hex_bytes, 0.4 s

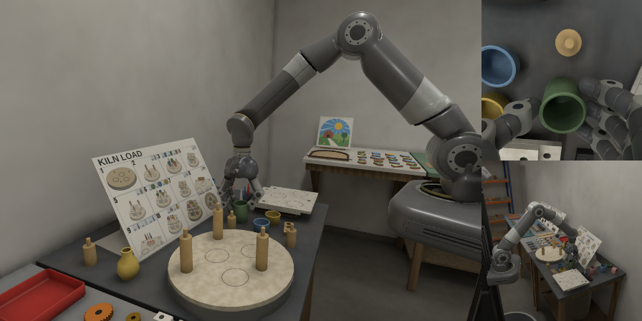R 8 374 868, 0 100 0, -94 0 35, 48, tips 0 -36 175, 30 28 177, 0 36 179, -30 29 177. Base. Camera 441, 0 24 97, 100 -2 0

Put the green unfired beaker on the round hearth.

91D6CE5917FC80280EC788008128028007ED8008007E37F88007EE801800800800
